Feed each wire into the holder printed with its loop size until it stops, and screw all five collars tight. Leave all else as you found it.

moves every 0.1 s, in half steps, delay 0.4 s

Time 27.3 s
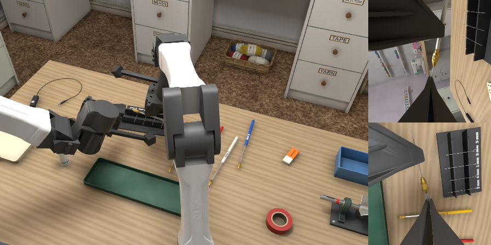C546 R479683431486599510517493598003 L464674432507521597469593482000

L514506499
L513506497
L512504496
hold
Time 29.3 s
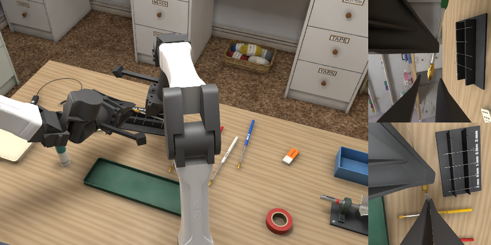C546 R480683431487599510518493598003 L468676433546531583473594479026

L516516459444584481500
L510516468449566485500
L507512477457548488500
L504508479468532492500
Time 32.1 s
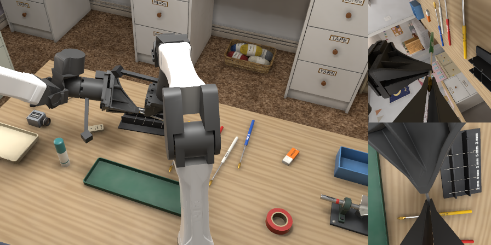C546 R479683431486598510517493598003 L473677430599516506485571569006

L497510500668554485500
L496512498660552488500
L496512495648548488500
L499508496630542489500
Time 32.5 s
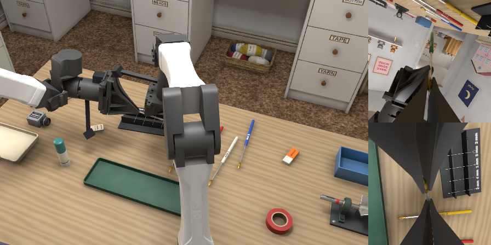C546 R479683431486599510517492598003 L473677430599509491509501600006

L499506498605534492500
L500504497580524494500
L499502498552516497500
hold
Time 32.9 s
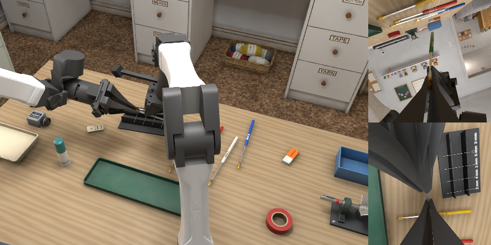C546 R479683431486598510517492598003 L473677430596514477527436572006

hold
L499502498508502501500
hold
L499502498501500502516
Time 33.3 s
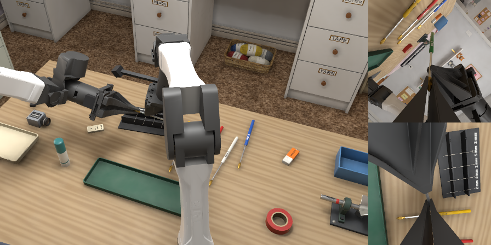C546 R479683431486598510517492598003 L473677430594520473530416545006

hold
hold
hold
L498498501486494501500
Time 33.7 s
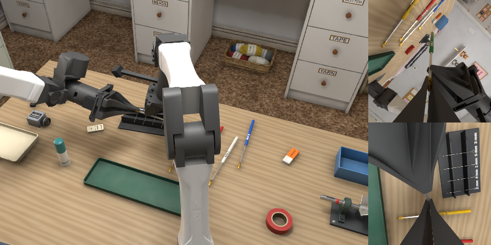C546 R479683431486598510517492598003 L473677429594520473531415542010

L500492503453484505500
L501490504417472509500
L503486503384462509500
L501486502362454511500
L499490498345448513500
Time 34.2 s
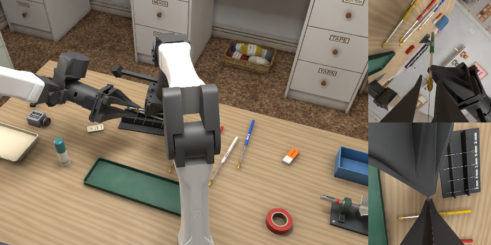C546 R479683431486598510517492598003 L473678429594520473531417547022

L500492497332446513500
L502496499325442513500
L501496502321440514500
L503496503319440516500
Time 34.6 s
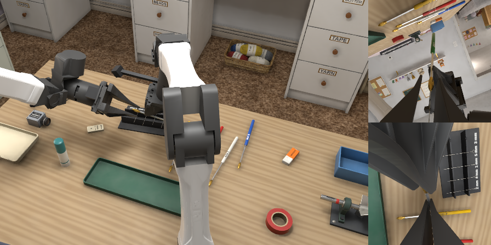C546 R479683431486598510517492598003 L472677429597514481523455586022

L502496506318438514500
L502498506316438515500
L501504507316438518500
L499508508319440518500
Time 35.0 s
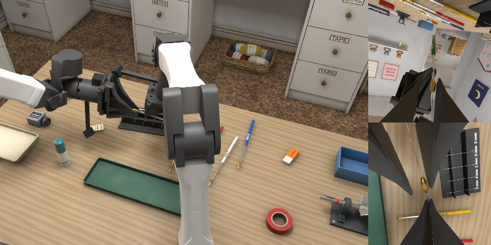C546 R479683431486598510517492598003 L472678429599512496500530595022

L499510508329444518500
L499512508345448515500
L501510507370456515500
L499508506401466511500
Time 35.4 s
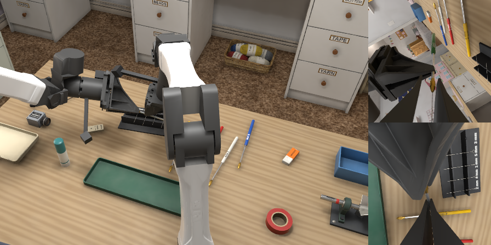C546 R479683431486598510517492598003 L473676430597520509478587544022

L499508506432476509478
hold
hold
hold
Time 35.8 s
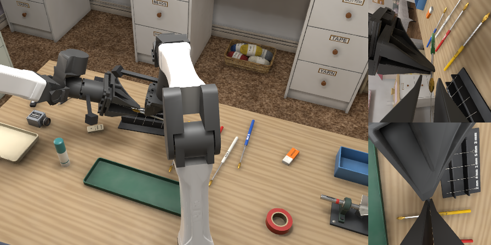C546 R479683431486598510517492598003 L473676430594533512470593480022

L500502503510502500500
L503498503550514495500
L503494503593528491500
L503494503632540488500
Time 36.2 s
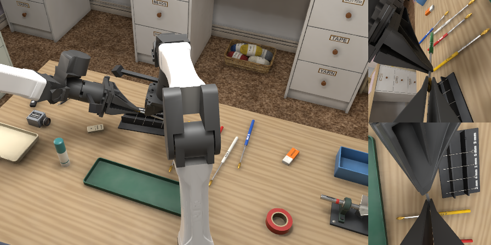C546 R479683431486598511518492598003 L473677430593536511470588464006

L504492505655548485500
L501492504667552483500
L501494504674554482500
L500494503675554481500
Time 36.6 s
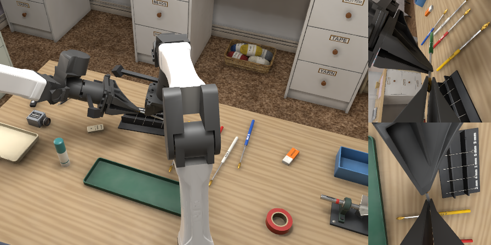C546 R479683431486598511518492598003 L473677430594532512469595489006

L500496503678554481500
L500500503678554481500
L500502503677554483500
L500504503675554484500
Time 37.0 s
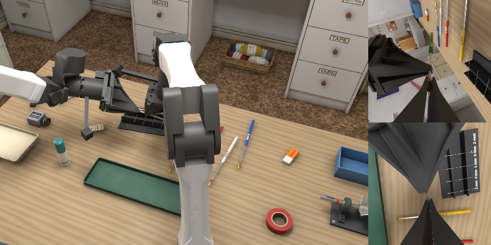C546 R479683431486598511518492598003 L473677430598518507481578560006

L497508503671554485500
L496510501666552486500
L496510498656550486500
L496508498643546489500
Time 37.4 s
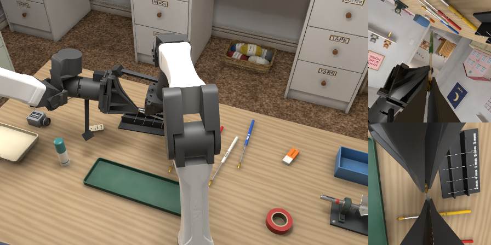C546 R479683431486598511518492598003 L473677430599510493506513599006

L497506497622538491500
L499502498597530493500
L497502497570522494500
L499500498
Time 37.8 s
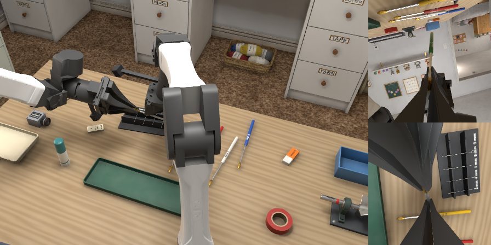C546 R479683431486598511518492598003 L473677430597513479525444579006

L497500497527510499500
hold
hold
L499500496504504499522
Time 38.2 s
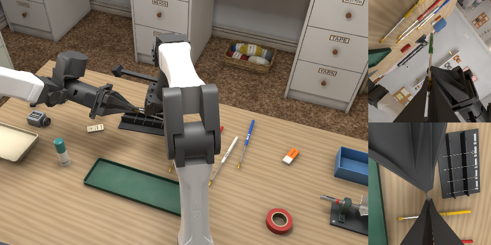C546 R479683431486598511518492598003 L473677430595520474530418548006

L499500496503502500500
hold
hold
R503502500500498500500 L493500495498504501500
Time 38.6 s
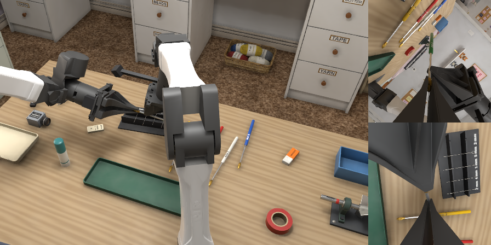C546 R479683431486598510518492598003 L472677430594521474531415543017

R510504502501496502500 L481502487497506503500
R521510501503494500500 L461502483494508505500
R542518497503492500500 L432498480489506509500
R562520488504484499500 L415502494471496518500
R582518477509470495500 L416510517444480533500
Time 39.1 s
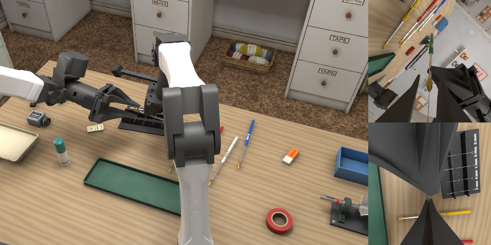C546 R479683431486598510518492598003 L472678430594521474531415543028

R595514464512452493500 L434524536414464547500
R600510449516436487500 L457536548391452556500
R605508435517422486500 L474550550376442563500
R606512421518412480500 L478562543367434567500
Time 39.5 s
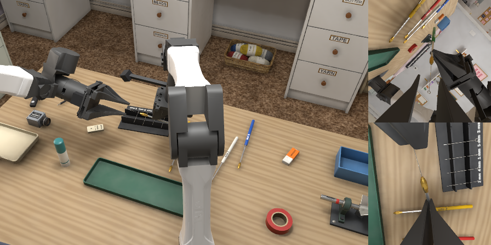C546 R488687430486599509515493599002 L462676432594524474534419549028

R610516410516406479500 L482560535363428570500
R610518400515400475500 L480556526363422570500
R612520396514396473500 L480552519363416570500
R613522392513392471500 L478546510366412570500
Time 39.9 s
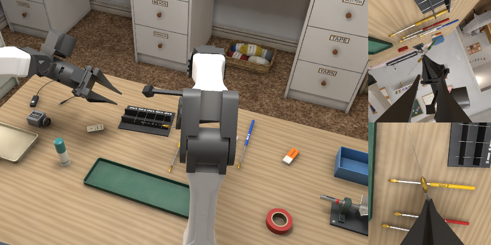C546 R504689421489599511490488599003 L459677442592534481533457584028

R618526391512390470500 L480542504368406569500
R619532390510388468500 L482538500372402568500
R618540394509392467500 L485538494375398568500
R610550408511404466500 L488536494382396568500
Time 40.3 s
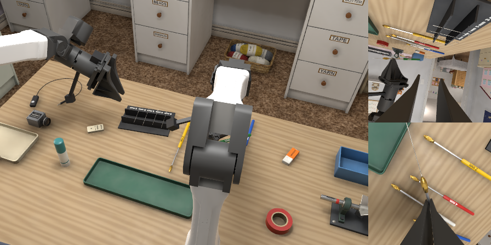C546 R519691406494599512450486586003 L460682449586549487505516599028

R593562424509422470500 L496538498393398561488
R562578447506446479500 L505542503409404553500
R536582468503466487500 L514552504427420544500
R517572486501480494500 L522564498450444533500
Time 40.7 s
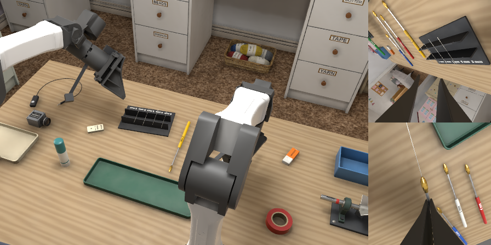C546 R534697388500599513418492556003 L461686453576565492459557571028

R510554497502488496500 L522566492465466523500
R508534504502492496500 L517554489
L512534493
L506516495494494505500
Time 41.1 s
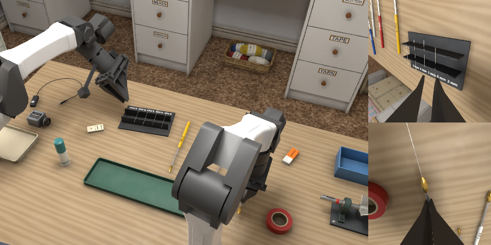C546 R540709378502599512408497538003 L464691455565576493428564527016

hold
R505504503502498499500
hold
R505504503
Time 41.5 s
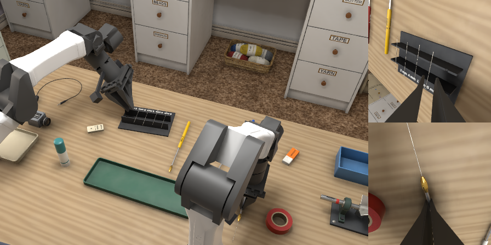C546 R540712378503599512407498536003 L466698453561579490423562516016

R505504503502498499517
hold
hold
hold
hold
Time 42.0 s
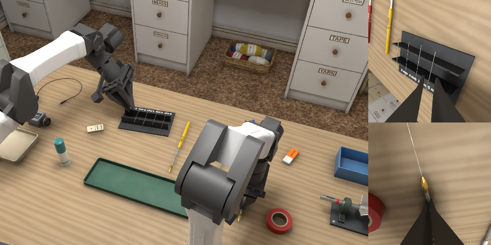C546 R540712378503599512407498536004 L466698453561579490423562516016

hold
R497488487493498501500
R492468481488500504500
R501442507491502502500
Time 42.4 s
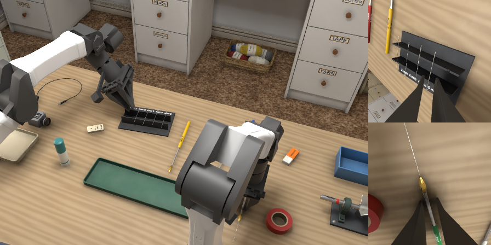C546 R540712378502599513407497536019 L466698453561579490423562516016

R512424547496504498500
R518430591500504497500
R517450623500506497500
R514476644
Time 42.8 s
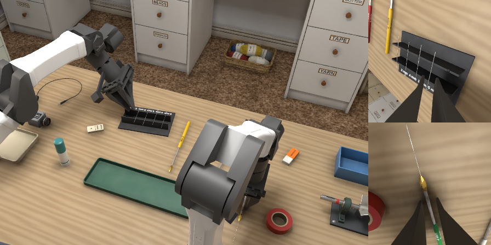C546 R540709379502599511407497536020 L466698453561579490423562516016

R511498653499506498500
R508520646502506499500
R503536624502504499500
R500540580
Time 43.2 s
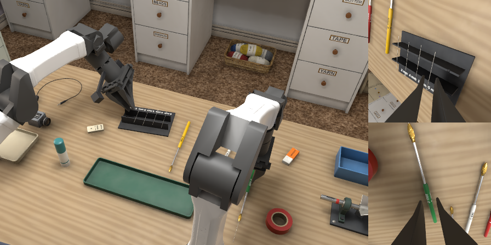C546 R544700397504599514406498535020 L466698453561579490423562516016

R499532540497502500500
R500520513
hold
hold
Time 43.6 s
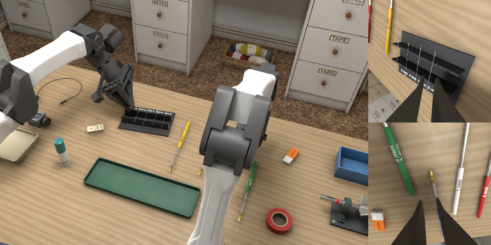C546 R545703417504599516406498535020 L466698453561579490423562516016

hold
R503512507503504497500 L513508507503496500500
R504522512505504496500 L526512510506496498500
R503536510 L532522505
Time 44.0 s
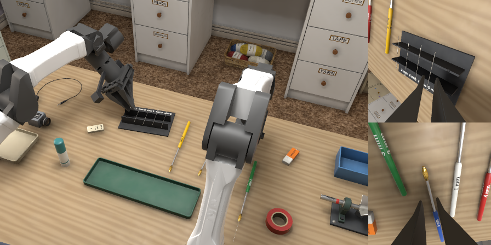C546 R545706419504599514406499535020 L466698453561579491423562516016

R502542509502502496500 L530530499
R503540507500502497500 L522530495502496499500
R503534507 L516516497503498497500
R504524505 L514504501
R503516503 L510502500
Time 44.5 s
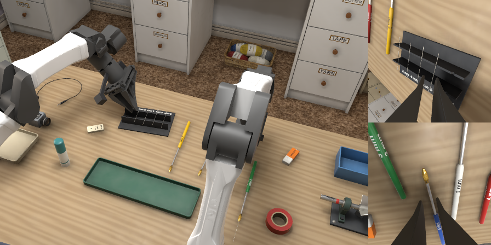C546 R545709419504599515407499536020 L469701452561579490423561515016

R503512503
L507494505504498499500
hold
L505494506
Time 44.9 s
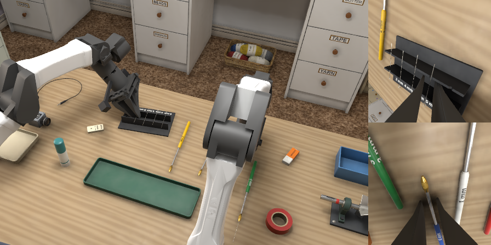C546 R545713419505599514407499536020 L470704450561579490423561515016

hold
hold
L498506501
L497508503
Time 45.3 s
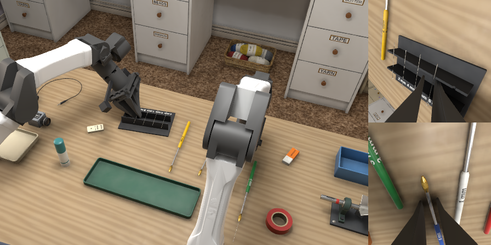C546 R545713419505599515407499536020 L471703451562578492423562516016

hold
hold
hold
hold
R503510503499502498480 L502498506502498499484
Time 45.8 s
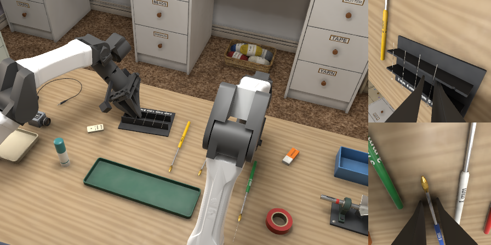C546 R545713419505599515407499536020 L471705450561579491423562515016

hold
hold
hold
hold
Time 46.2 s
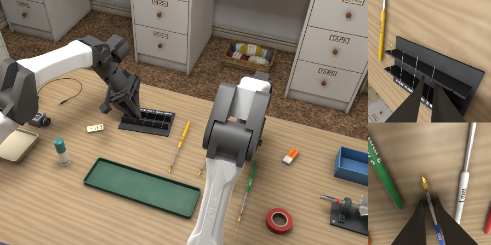C546 R544713419505599515407499536018 L471705450561579491423562515000

hold
R500500500500506500500 L508484516507494497500
R494488499500510500500 L516470529515490493500
R479464499500520503500 L523448538524478488500
R459440500498532507500 L524426542531466485500
R436420503495542509500 L516416541536450481500
R416412504490554513500 L506412539542434479500
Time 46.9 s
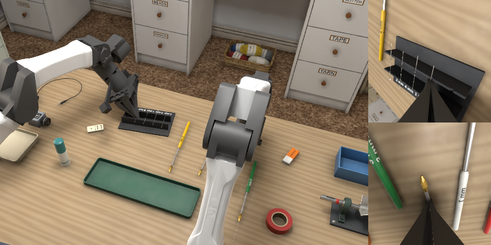C546 R545713419505599515407499536003 L471705451561579491423562515000

R393410507487568519500 L482418538549404478500
R374408513486582521500 L461422537558376479500
R351412520489600527500 L446422529567354474500
R335422529491618530500 L438414522575342465500
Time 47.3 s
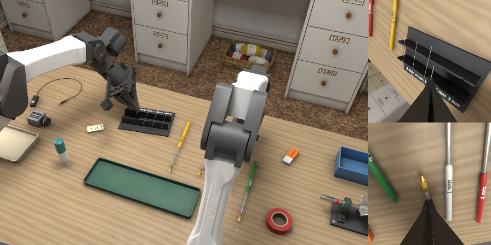C546 R540705422505599516411497546003 L471696452564577507423563511000

R323440533491634536500 L429390511582338452500
R320452538490644539500 L421366495586344438500
R328466532488642539500 L428360468581368432500
R343478522485628535500 L439374447572396433500
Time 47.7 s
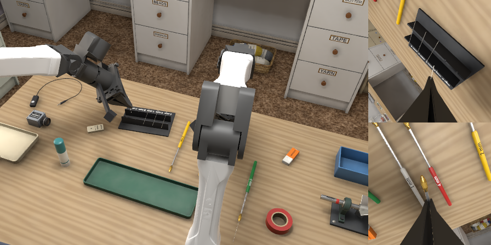C546 R522692427501599514430490571003 L465691446552570549424564489000

R370484511485600525500 L471410454554428449500
R399488505488570517500 L499446473
R430488506 L511468494
R458490503 L513482503
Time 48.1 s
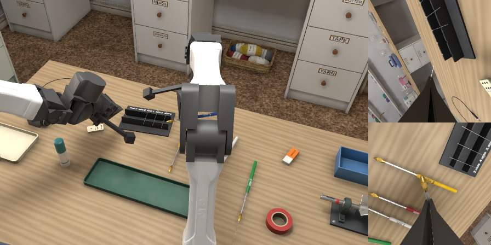C546 R496685431492599513481486597003 L458680438519539590450583475000

R480492504497516503500
L501490504505494491500
hold
L500494503
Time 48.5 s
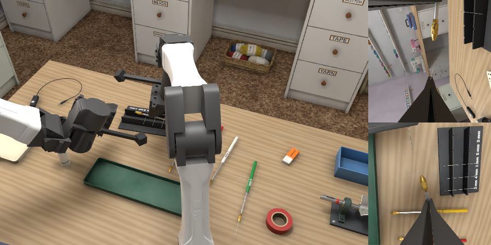C546 R480684431487599510513491599003 L458673433503521598468593481000

hold
hold
L505502503500500497500
L511508507499500498500
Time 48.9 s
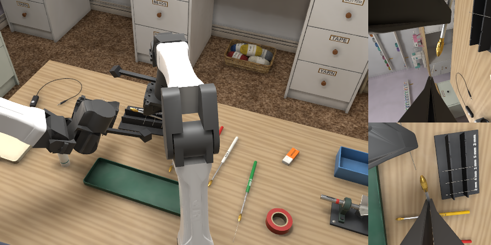C546 R478683432487599511517492598003 L459672433501519598471594482000

L513510507
L513508507497502497500
hold
L505504503
hold
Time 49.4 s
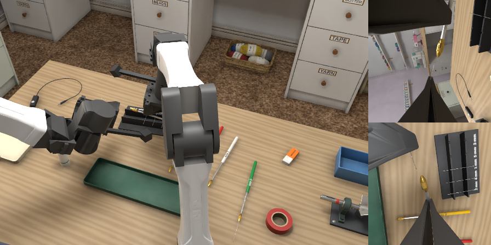C546 R478683432487599510517492598003 L459673433501519598471594482000

hold
L513508497496508495500
L521512494492512494500
L523512494492512494500
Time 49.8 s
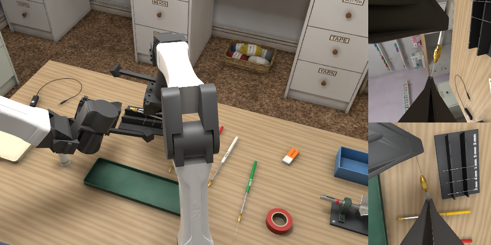C546 R478683432487599510517492598003 L460674434501520598471594481000

L521510494493510495500
hold
R498500501
hold
hold
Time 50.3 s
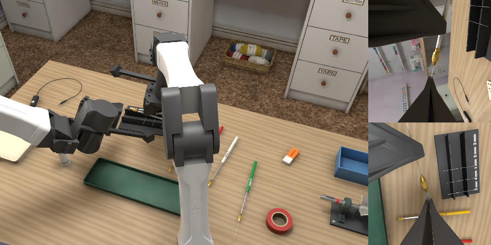C546 R478683431487599510517492598003 L462674434505522598472594480000

L506504498499500498500
L507506499499498496500
L510508500
L510508500
L511506501
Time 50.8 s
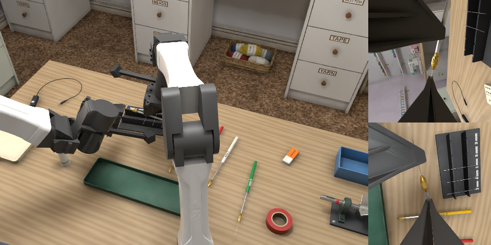C546 R478683431487599510517493598003 L463675433506523597472594480000

L511506501
L510506500500500500500
L508506501
L507506499
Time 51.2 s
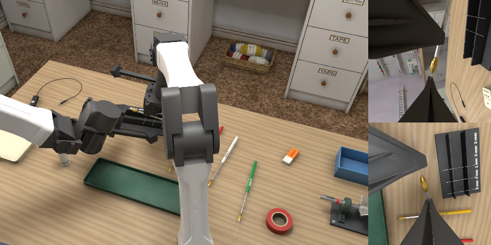C546 R479683431488599510518492598003 L464675433506523597474595480000

hold
hold
hold
L504504499500502500526
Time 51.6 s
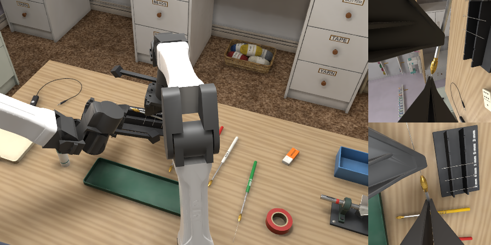C546 R479684432489599510518492598003 L465676434506522597474595480000

hold
hold
hold
L521500494496516495500
L545498486490542490500
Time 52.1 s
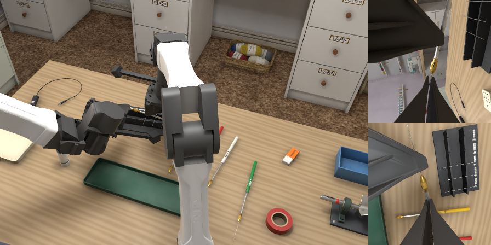C546 R479684432489599510518492598003 L465676434505522597474595480025

L556496480483566485500
L550492480475586482500
L541492477472598479500
L533496468470604478500
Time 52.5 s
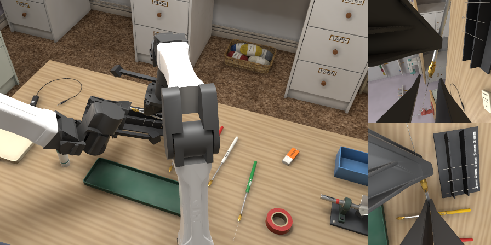C546 R479683432488599510518492598003 L466677434509523597474594480026

L533498455467608478500
L531498446461610478500
L530494442457610476500
L526494443453606474500
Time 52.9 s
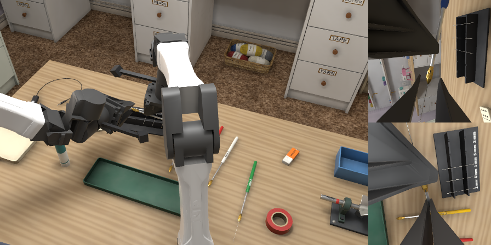C546 R479683432488599510518492598003 L468677435542532585474594477026

L521504450450598476500
L516512459447584479500
L513512469452566482500
L508510475461550488500
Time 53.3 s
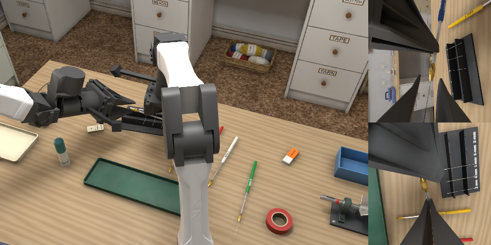C546 R479683432488599510518492598003 L470676435576536554474593473026

L505506478471534493500
hold
L499502483
hold
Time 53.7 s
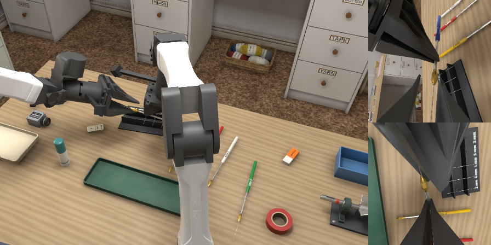C546 R479683432488599510518492598003 L472678434591536519473589464026

hold
hold
hold
L495502497500500503500
